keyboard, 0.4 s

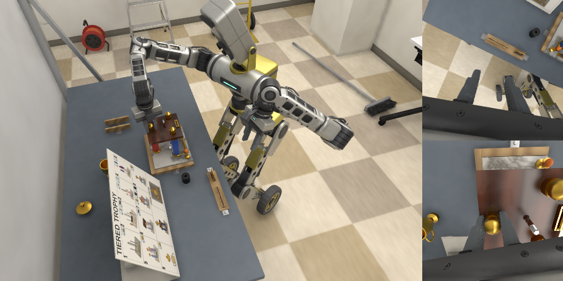R -290 941 962, 0 100 0, 89 0 46, 25. L 104 813 748, -26 95 -15, -48 0 88, 42. Base. Camera 1106, -3 73 68, 100 4 0

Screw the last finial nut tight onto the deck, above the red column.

R> z15
